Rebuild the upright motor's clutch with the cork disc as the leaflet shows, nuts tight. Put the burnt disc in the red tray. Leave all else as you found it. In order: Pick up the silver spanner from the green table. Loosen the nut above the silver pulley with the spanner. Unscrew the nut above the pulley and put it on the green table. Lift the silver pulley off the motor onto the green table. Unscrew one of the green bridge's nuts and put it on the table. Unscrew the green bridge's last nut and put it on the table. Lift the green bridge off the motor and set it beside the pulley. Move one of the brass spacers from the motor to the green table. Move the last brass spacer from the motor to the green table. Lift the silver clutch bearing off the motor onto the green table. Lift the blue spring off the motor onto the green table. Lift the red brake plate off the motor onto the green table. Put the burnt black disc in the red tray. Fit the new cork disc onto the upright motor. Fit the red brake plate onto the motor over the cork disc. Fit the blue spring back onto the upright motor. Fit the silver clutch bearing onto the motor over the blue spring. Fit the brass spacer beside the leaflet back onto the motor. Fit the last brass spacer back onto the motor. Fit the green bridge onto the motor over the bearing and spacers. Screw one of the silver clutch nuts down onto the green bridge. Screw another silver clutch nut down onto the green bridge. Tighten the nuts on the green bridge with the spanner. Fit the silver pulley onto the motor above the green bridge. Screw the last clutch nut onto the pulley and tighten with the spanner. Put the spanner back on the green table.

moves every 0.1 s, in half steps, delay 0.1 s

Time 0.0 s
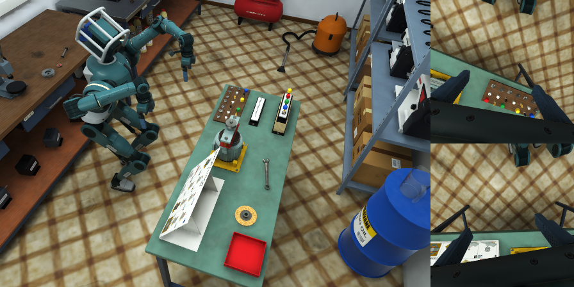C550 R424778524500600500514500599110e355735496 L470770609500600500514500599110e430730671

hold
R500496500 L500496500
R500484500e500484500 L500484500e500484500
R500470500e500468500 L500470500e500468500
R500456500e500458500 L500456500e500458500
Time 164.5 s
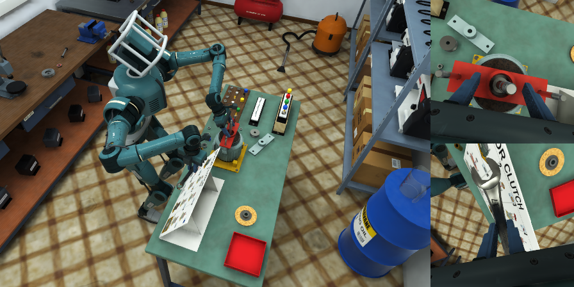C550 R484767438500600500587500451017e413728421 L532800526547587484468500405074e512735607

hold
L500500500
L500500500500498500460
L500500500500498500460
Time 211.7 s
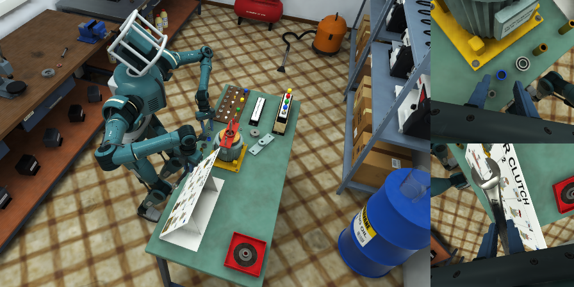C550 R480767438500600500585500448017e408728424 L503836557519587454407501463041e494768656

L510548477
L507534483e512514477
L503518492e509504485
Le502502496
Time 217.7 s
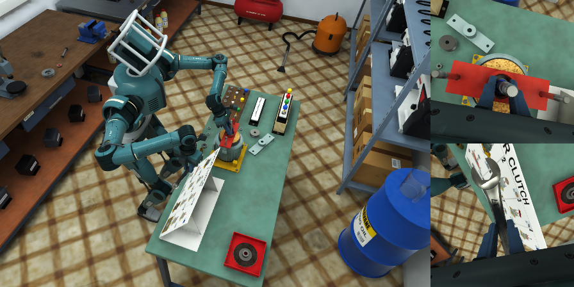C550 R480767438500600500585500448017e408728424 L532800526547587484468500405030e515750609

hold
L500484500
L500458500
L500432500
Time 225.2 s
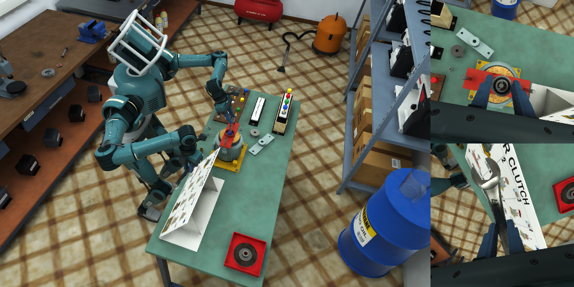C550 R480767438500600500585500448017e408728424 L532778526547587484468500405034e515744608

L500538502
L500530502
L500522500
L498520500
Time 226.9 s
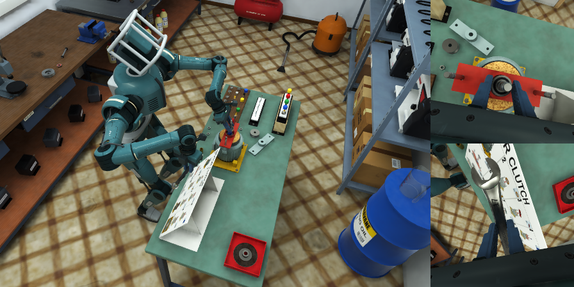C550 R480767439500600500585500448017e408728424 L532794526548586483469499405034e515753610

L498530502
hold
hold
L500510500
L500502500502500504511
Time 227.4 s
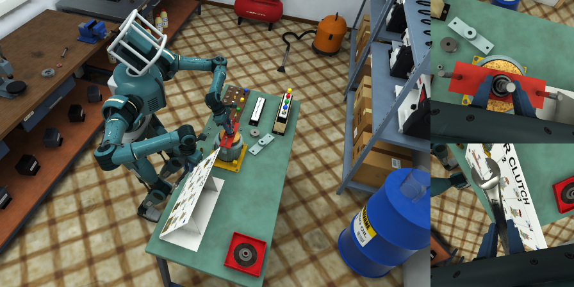C550 R480767439500600500585500448017e408728424 L532797526549586483469499405034e515755610

L500500500
hold
hold
L498494500
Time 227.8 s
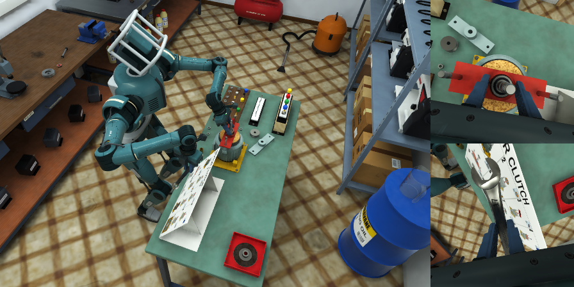C550 R480767438500600500585500448017e408728424 L532797526547587484469500405045e515754610

L500474500e502476500
L500452500e502466498
L500432500
L500420500
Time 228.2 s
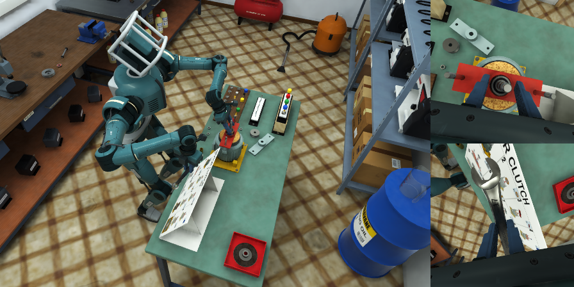C550 R480767438500600500585500448017e408729424 L532792526547587484469500405045e515751609

L500418500
L494422497500504500493
L458446482500528500500
L419480467500550500500
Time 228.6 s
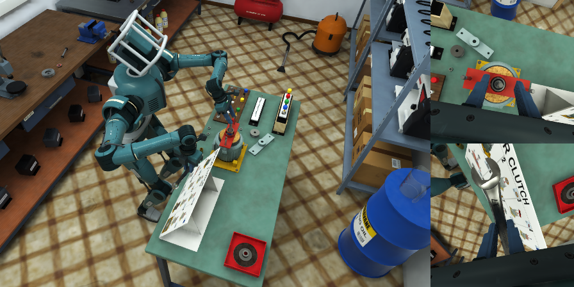C550 R480767438500600500585500448017e408728424 L530773526547587482465500406038e514741608

L399524465500556500500
L397560467500550500500
L409588472500542502500
L422600477500534502500
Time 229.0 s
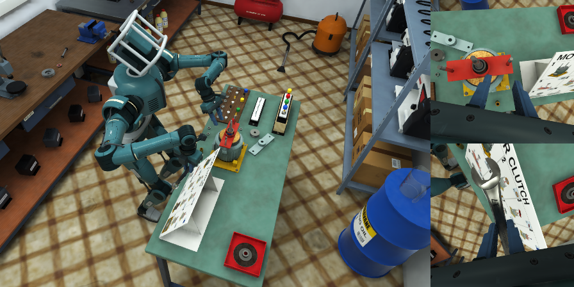C550 R480767438500600500585500448017e408728424 L512778519539586468435500424038e515745607

L432608484500530500500
L438612485500526500500
L441614487500526502500e493562489
L443614489500526502500e489562489
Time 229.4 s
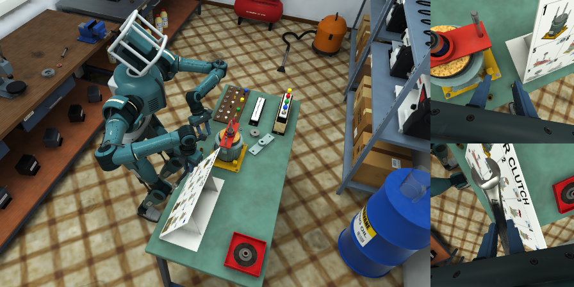C550 R480767438500600500585500448017e408728424 L495804514529587460418501442038e514761603

L447606491498526500500e487558493
L453598490498526500500e485556493
L465574493500520500500e490540495
L476550496500514500500e492528497
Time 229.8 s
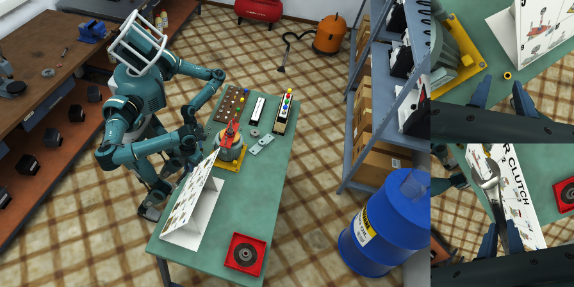C550 R480767438500600500585500448017e408728424 L486823512522587455410500457038e512770601

L488522499e498510502
L496508500
hold
hold
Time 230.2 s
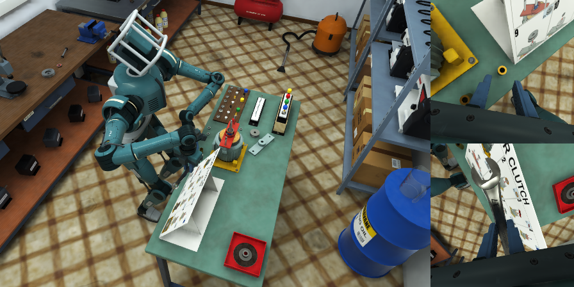C550 R480767438500600500585500448017e408728424 L482830512519587454407500463038e511774601

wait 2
L505518492
L508538481
L510550477
L510550475500502500500
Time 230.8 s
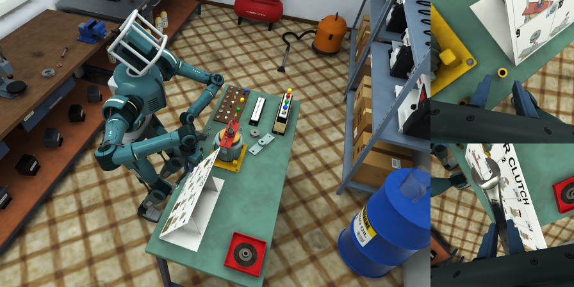C550 R480767438500600500585500448017e408728424 L483834510519587454407500463038e510776600

L508542479
L507532483
L503516492
hold
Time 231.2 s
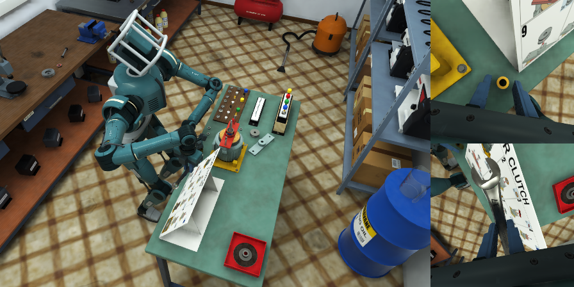C550 R480767438500600500585500448017e408728424 L485843505518587454407500463038e508781596

L500500500
L500500500500500500462
hold
hold
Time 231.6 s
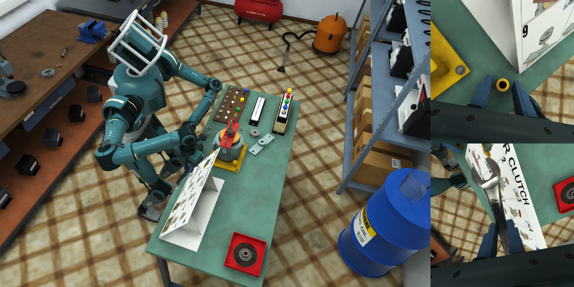C550 R480767438500600500585500448017e408728424 L485844505518587454407500464031e508781596

hold
hold
hold
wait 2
L500482500
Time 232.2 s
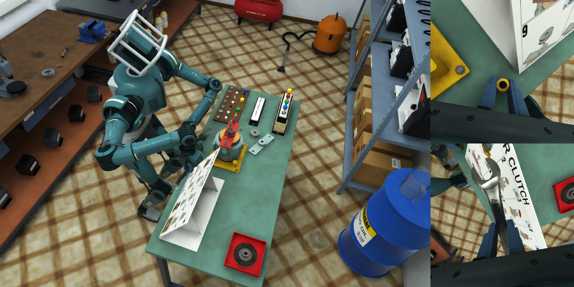C550 R480767438500600500585500448017e408728424 L485844505518587454407500464019e508781596

L502456500500498500500e512472499
L512418501500492500500e518452498
L522388502500486500500e520440498
L528372502500480500500e520432496
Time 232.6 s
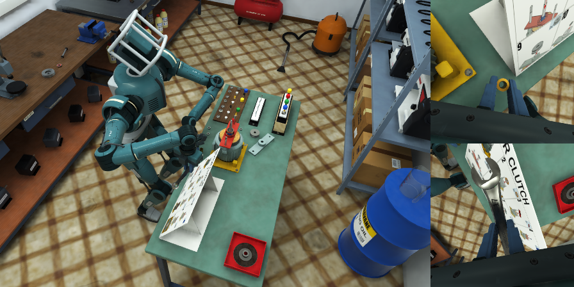C550 R480767438500600500585500448017e408728424 L487831505520587454408500460019e510776596

L532370501500478500500
L536366501500474500500
L542368500500470500500
L552374501502458500500
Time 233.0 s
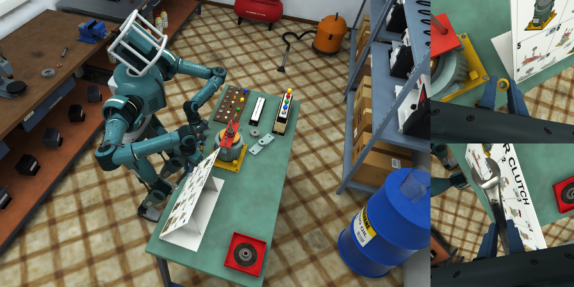C550 R480767438500600500585500448017e408728424 L494803506528587458417500444019e513761595

L568384502502446498500
L587410506500438498500
L596442514500436498500
L580482515500446498500
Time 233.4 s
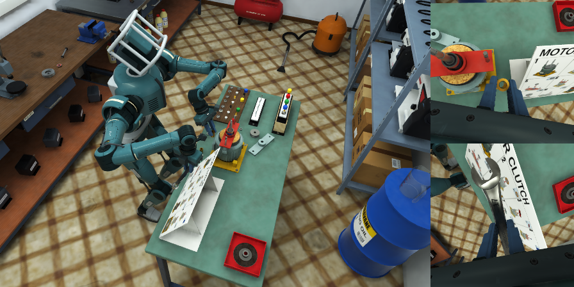C550 R480767438500600500585500448017e408728424 L510781507542587473446500416019e513748591

L551510510500460498500
L527516506500478498500
hold
L500500502500500500500
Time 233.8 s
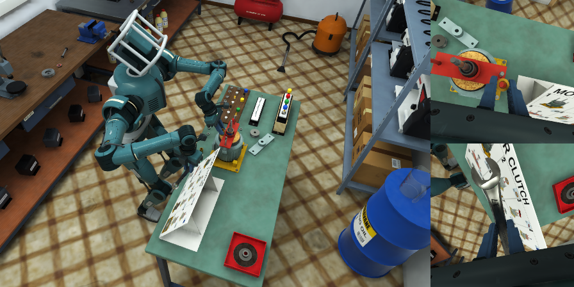C550 R480767438500600500585500448017e408728424 L520781509548586484468500405019e513746589

L498500500
L502500498
L519504492
L533508489
L527510492
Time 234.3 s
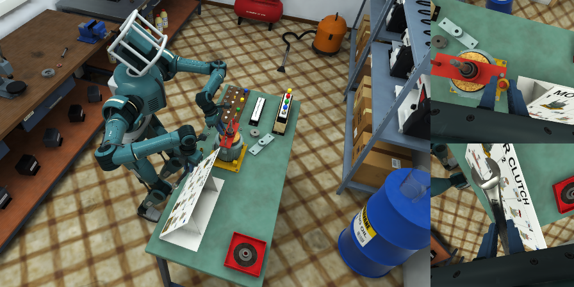C550 R480767438500600500585500448017e408728424 L521781508548587484468500405019e513746589

L512508497
L502512498
L500516500
L500514500
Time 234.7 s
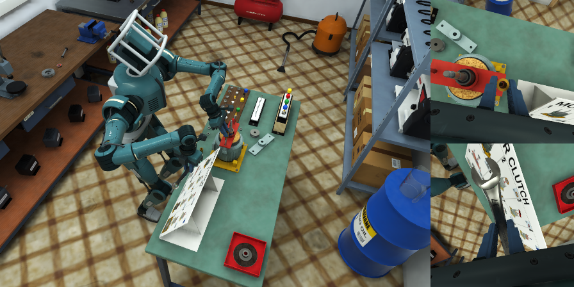C550 R480767438500600500585500448017e408728424 L525784507547587484468500405019e513748589

hold
hold
hold
L500522500
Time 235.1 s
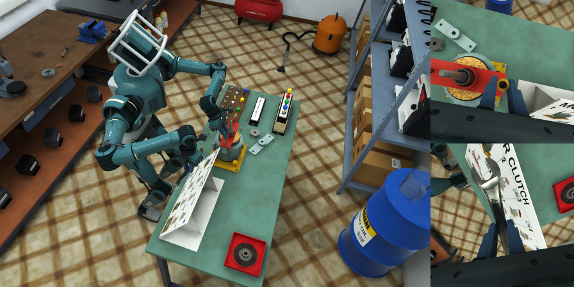C550 R480767438500600500585500448017e408728424 L525786507548587484468500405019e513749589

L500546502
L500556502
L500548500e500516504
L500536500
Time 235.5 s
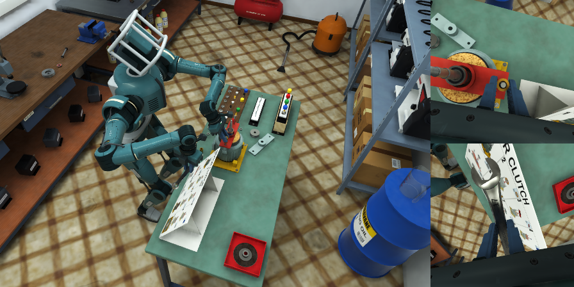C550 R480767438500600500585500448017e408728424 L525795507547587484468500405019e513753589

L498524500
L500514500
L500504500
hold
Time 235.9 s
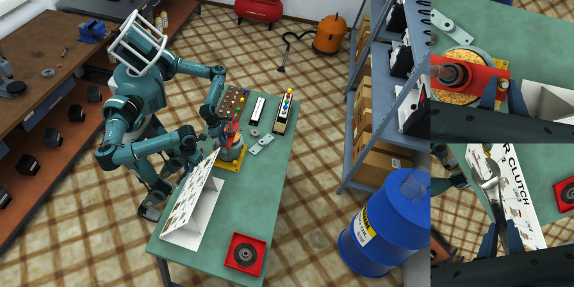C550 R480767439500600500585500448017e408728424 L525799507548587484468500405019e513754589

hold
L500502500500500500511
hold
hold
hold
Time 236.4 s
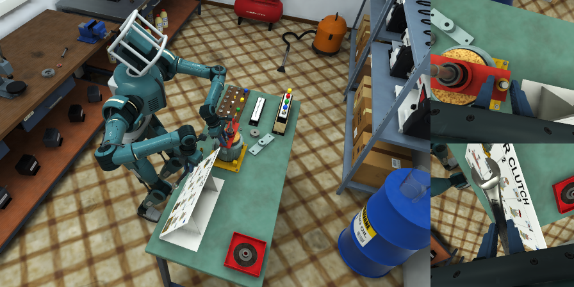C550 R480767438500600500585500448017e408728424 L525799507548586484468500405030e513755589

L500486502
L500462500
L500436500
L500420498
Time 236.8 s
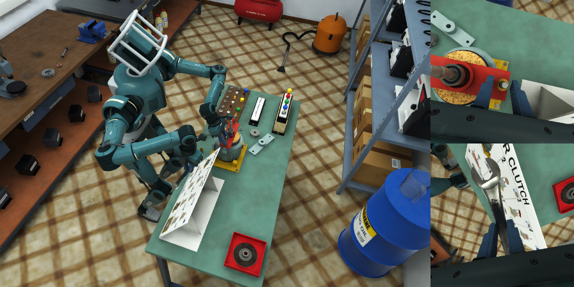C550 R480767438500600500585500448017e408728424 L525796507548586484468500405030e513753589

L483432516500514500508
L452466542500540502500
L429512562500558502500
L421552565500562500500
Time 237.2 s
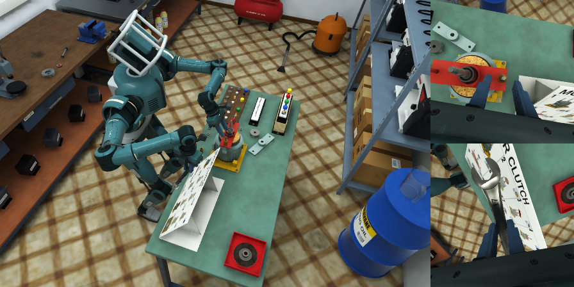C550 R480767438500600500585500448017e408728424 L518783513544587475451500413038e515748601

L425584559500560502500
L430600552500556502500
L436604550500548502500
L440606545500542502500
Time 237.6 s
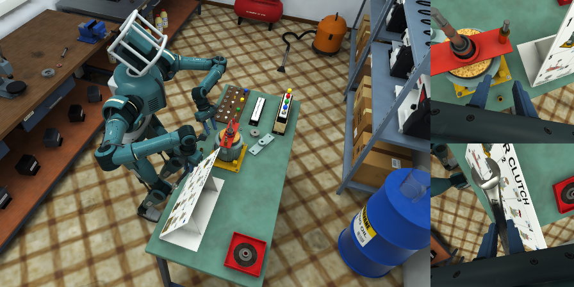C550 R480767438500600500585500448017e408728424 L505798524531586461422500438038e514757615

L446608543500534502500e477552556
L455602536500524500500e478546544
L464586529500516500500
L476562520500508500500
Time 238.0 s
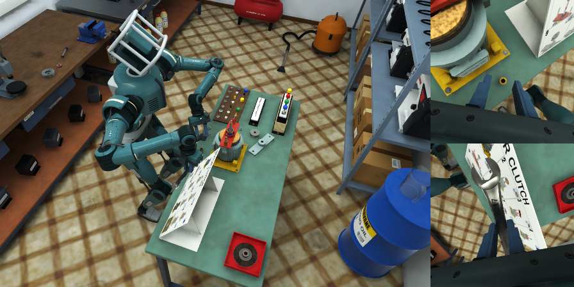C550 R480767438500600500585500448017e408728424 L494821533521587454409500460038e509769628

L489536513
L497516506
L500504500500500502500
hold
